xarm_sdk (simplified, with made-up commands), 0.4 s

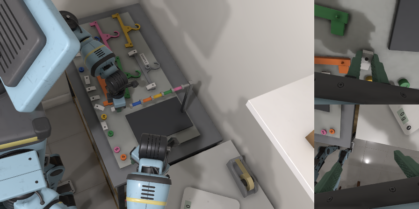R 376 -301 1080, 0 1 -100, 43 -91 -1, 110. L 428 109 814, 1 0 -100, -15 -99 0, 20. Base. Camera 188 -583 2072, 28 43 -86, 90 -42 8
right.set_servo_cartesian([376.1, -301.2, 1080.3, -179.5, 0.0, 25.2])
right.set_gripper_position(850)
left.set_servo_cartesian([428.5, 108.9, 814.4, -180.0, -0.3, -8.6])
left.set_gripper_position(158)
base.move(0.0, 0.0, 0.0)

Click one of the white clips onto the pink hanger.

right.set_servo_cartesian([375.8, -301.4, 1080.7, -179.6, 0.0, 25.2])
left.set_servo_cartesian([442.8, 160.8, 857.2, -179.9, -0.4, -6.9])
left.set_gripper_position(0)
base.move(0.0, 0.1, 0.0)
